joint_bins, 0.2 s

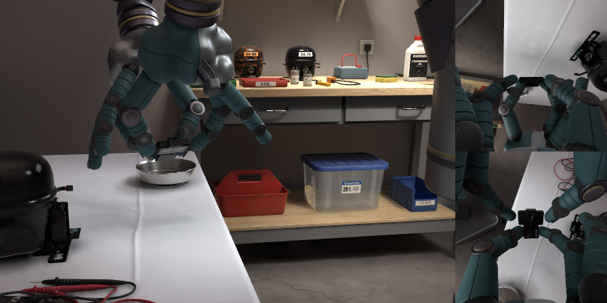R joints 39 42 -14 98 39 44 -56, 552 -525 159, 25 47 -85, 89 -45 1, 30, tips 0 -31 231, 37 125 232, 0 28 234, -37 125 232. L joints -48 82 -19 63 38 49 168, 572 -483 175, -21 -36 -91, 87 -49 -1, 67, tips 0 49 232, 37 -164 207, 0 -47 235, -37 -161 210. Torso joints 231. Camera 1230 107 359, -79 -57 -23, -58 81 1

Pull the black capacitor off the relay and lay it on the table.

128 128 128 128 128 128 128 20 128 128 128 128 128 128 128 128 128 128 128 128 128 128 128 128 128 128 128 73 128 124 128 128 128 128 128 132 128 128 128 128 128
